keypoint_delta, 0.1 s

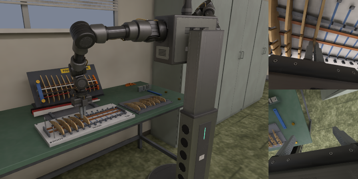R 415 244 1856, 0 100 0, 78 0 63, 110. L -306 500 1089, 0 100 0, 77 0 64, 5. Base. Camera 1383, 0 29 96, 100 0 0

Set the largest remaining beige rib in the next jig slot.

R500500500 L500504501498500495505501502 B500500500
